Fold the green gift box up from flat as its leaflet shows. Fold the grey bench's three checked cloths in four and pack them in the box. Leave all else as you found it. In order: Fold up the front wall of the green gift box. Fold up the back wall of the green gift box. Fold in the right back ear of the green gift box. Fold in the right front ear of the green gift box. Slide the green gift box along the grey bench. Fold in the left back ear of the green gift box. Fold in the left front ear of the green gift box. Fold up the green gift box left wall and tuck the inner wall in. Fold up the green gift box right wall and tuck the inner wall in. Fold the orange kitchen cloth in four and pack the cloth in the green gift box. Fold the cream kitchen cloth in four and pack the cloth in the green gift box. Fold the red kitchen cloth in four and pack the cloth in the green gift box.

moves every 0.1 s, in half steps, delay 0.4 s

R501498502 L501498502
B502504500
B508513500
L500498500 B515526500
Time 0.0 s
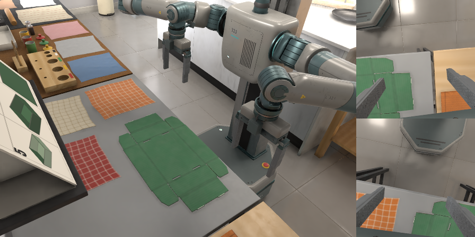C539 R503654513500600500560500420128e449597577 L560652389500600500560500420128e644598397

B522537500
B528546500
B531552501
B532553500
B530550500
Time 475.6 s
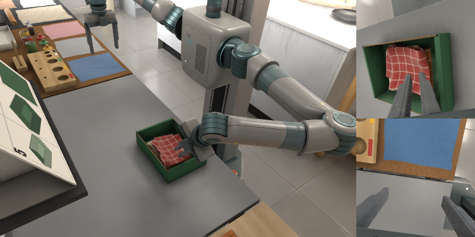C539 R418648555500600500584499555110e418583640 L508675418470584545547554430015e613621388

L476472510475500485500e419482476
L475476514477500485500
L472478517479500486500
L469480521481500486497
L467482522482500489500
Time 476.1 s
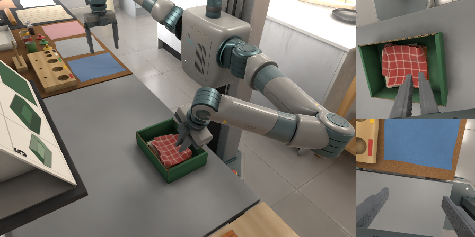C539 R418648555500600500584499555110e418583640 L507667416480594529552535422012e603620384

L468486525484500489500
L473488522486500490500
L478492519489500493500
L486494513
hold
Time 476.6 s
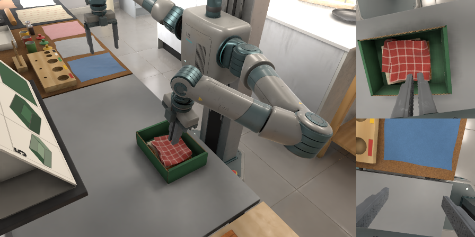C539 R418649555500600500584499555110e418582640 L501663419490598514555517418009e585616380

hold
L502498501500500500500
hold
hold
L496500514498500499503
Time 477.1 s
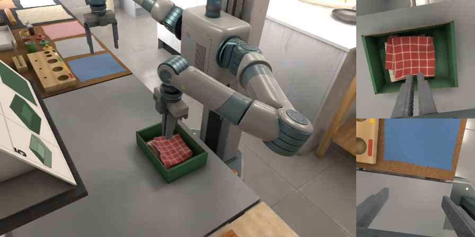C539 R418649555501600500584499555110e418582640 L496662423495600507556509417009e573613379

L491502526498500499503
L485506541496500499495
L480510551497500497488
L478516556497500497500
L478522556497500497500e430496506
L481528555495500496500
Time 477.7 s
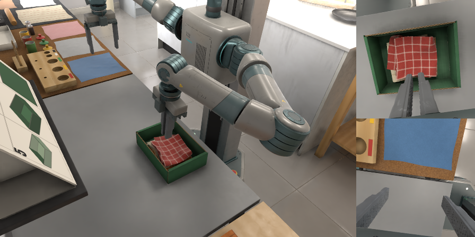C539 R418648555500600500584499555110e419582640 L495662425495600506556508417004e571613379

L484532552
L487540548495500496500
L488548544
L490558537497500497500
L495562528
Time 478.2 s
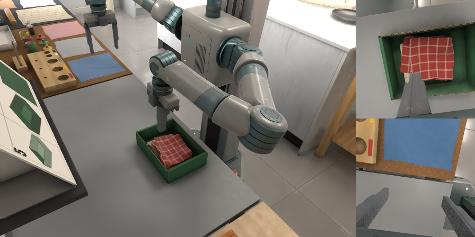C539 R418649555501600500584499555110e418582640 L491666436498600503556504417000e557612380

L498560516498500499500
L502556509
L501548504
L501538502
L502524501
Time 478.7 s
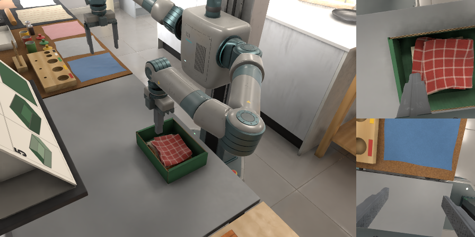C539 R418649555501600500584499555110e419582640 L488678444500600500556500417000e545617382

hold
hold
hold
L502498501
hold
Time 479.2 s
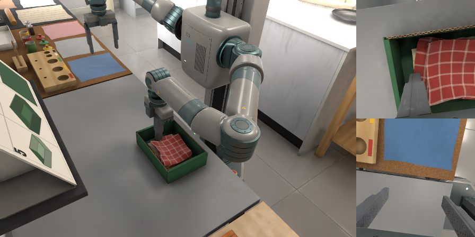C539 R418649555501600500584499555110e419583640 L488687445500600500556500417000e544623382

hold
L502500501
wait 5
L499500498
L497500497
L493500494
L492500492
L491500489
L491498487
L491500487
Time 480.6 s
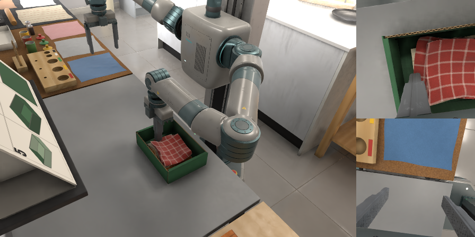C539 R418649555501600500584499555110e419583640 L487687445500600500556500417000e544623382

L491500487
L494500486
L494500486
L495500486
L496502491
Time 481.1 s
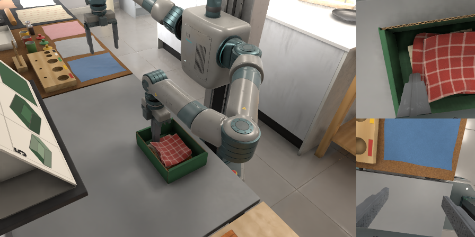C539 R418649555501600500584499555110e419583640 L485687442500600500556500417000e545624382

hold
L501500498
hold
hold
L501486502
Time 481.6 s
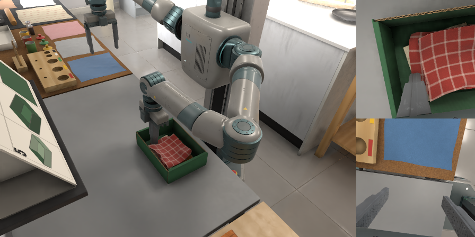C539 R418649555501600500584499555110e419583640 L484688440500600500556500417000e546624382

L499472502
L499456504498502499500
L499446504
L499436504
L501430502500500500515
L503428497
L509432488500500500523
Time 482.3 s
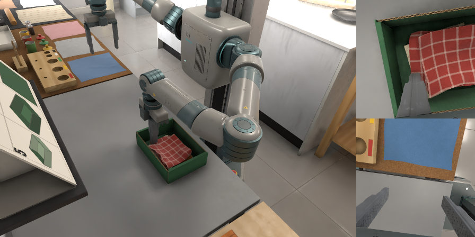C539 R418649555501600500584499555110e419583640 L483684440500600500556500417000e545622382

L515436475
L521440462500500500526
L525446455
L527452454500500500527
L530460452500500500500
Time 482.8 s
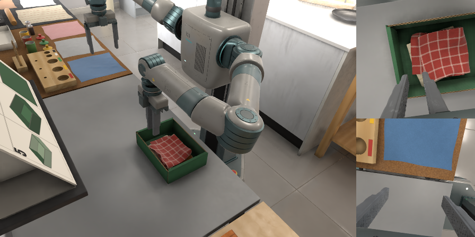C539 R418649555501600500584499555110e419583640 L483670439500600499555500417032e544614382

L529468454500500500515
L526476459
L523484469
L515490481
hold
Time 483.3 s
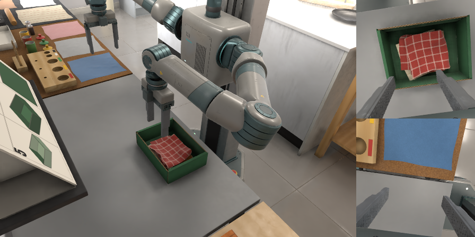C539 R418649555501600500584499555110e419583640 L488659431500600500555500417085e554610380

hold
hold
L498508501500500500483
L495520503500500500460
L490536506500500500460
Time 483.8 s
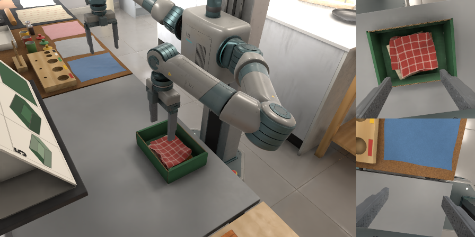C539 R418648555501600500584499555110e419583640 L492656424500600500555500417100e561609380

L488546507500500500460e490516499
L486552506500500500460
L488554507500500500469
R502498501 L488556507
L490556506
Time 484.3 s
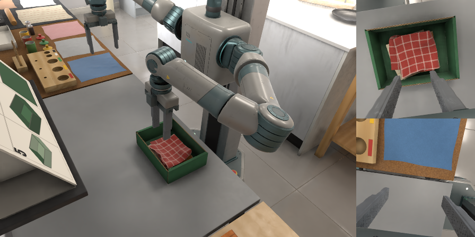C539 R418649555501600500584499555110e419583640 L491660425500600500555500417046e560611380

L488558505499500502500
L491558504
L493558504
L496554505
L499546504
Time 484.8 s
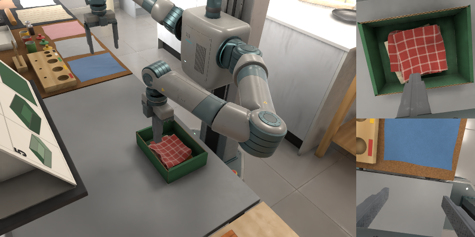C539 R418649555501600500584499555110e419583640 L488672426500600500555500417000e558616380

L499534504
L499520502
L499508504
L498502508
L499500512
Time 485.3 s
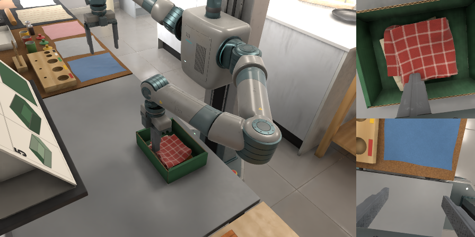C539 R418649555501600500584499555110e419583640 L486684427500600500555500417000e557622380

L496498514
L496498515
L495498517
L495498517
L496500515
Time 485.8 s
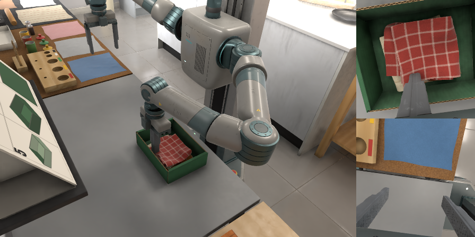C539 R418649555501600500584499555110e419583640 L486686428500600500555500417000e556624380

L496500514
L497500510
L500498508
hold
hold
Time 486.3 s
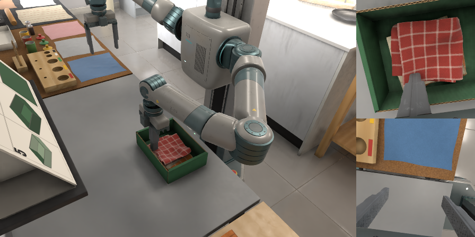C539 R418649555501600500584499555110e419583640 L484686431500600499555500417000e552624380

hold
L500496500
L500486500
L502472501500500500510
L502454501500500500507
L504438499500500500506
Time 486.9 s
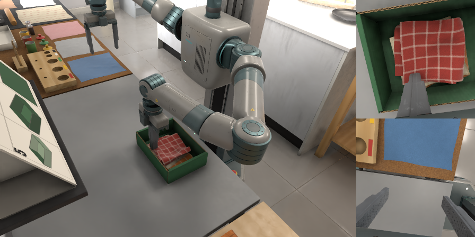C539 R418649555501600500584499555110e419583640 L484686432500600500555500417000e551624380

L504428499e500458500
L509426496500500500535
L515428490
L525432484500500500528
L534436476
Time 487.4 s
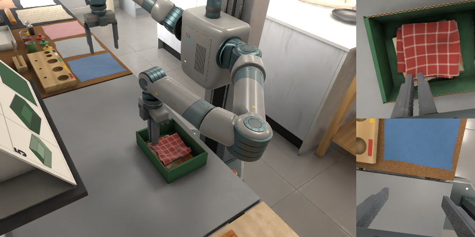C539 R418649555501600500584499555110e419583640 L484678432500600500555500417016e551621380

L538440473500500500527
L543444470
L543448470500500500512
L538458473
L531470479
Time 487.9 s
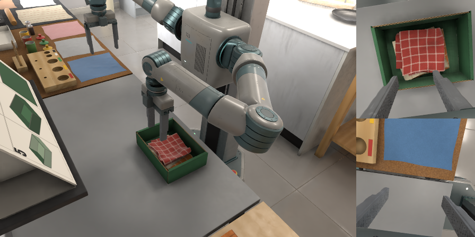C539 R418649555501600500584499555110e419583640 L488663429499600500555500417086e555612380

L520482489
hold
L504496499
hold
hold
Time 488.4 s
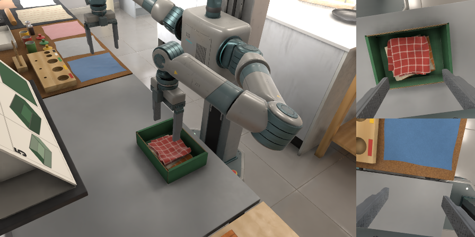C539 R418649555501600500584499555110e419583640 L496654423499600500555500417110e565609380

L508482494500500500504
L516464488500500500511
L531438477e534464505
L543424470500500500507e547450509
L554422463
L559432458e563466511
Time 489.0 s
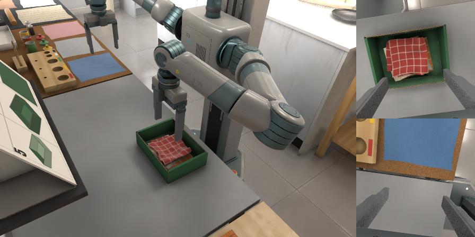C539 R418649555501600500584499555110e419583640 L497652422500600500555500417121e566608380

L564444455e570480511
L569452453e572490511
L574458448e576504510
L579464447e572512511
L581472447e577510515
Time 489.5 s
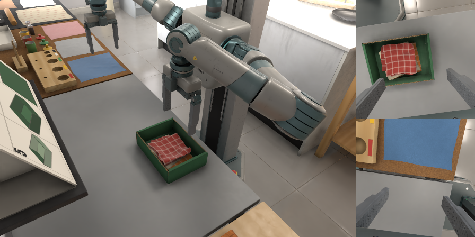C539 R418649555501600500584499555110e418583640 L507638415499600500555500417128e577601381

L578478449e582502520
L572486455e579496524
L562490461e564492524
L545494473e549496518
hold
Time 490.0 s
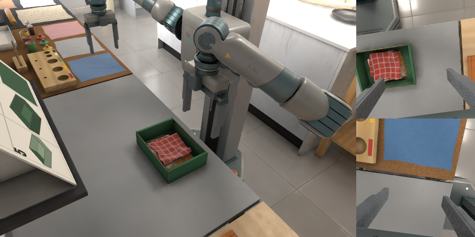C539 R418649555501600500584499555110e418583640 L522630404499600500555501417128e594601384

L509498496
hold
hold
hold
hold
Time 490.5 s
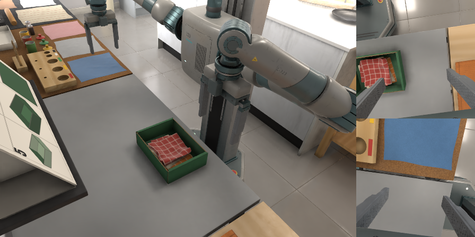C539 R418648555500600500584499555110e418583640 L532629397499600500555501417128e607600388

hold
hold
hold
hold
hold
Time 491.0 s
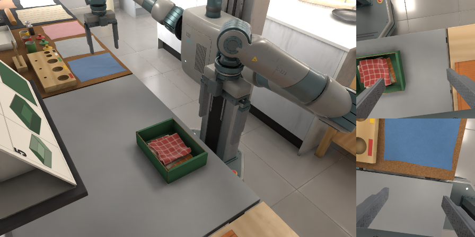C539 R418649555501600500584499555110e418583640 L533629397500600500555500417128e607600388

hold
hold
hold
hold
hold
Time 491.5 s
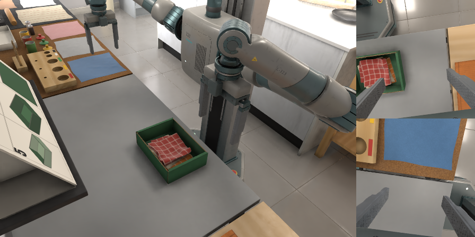C539 R418649555501600500584499555110e418583640 L533629397500600500555500417128e607600388

done
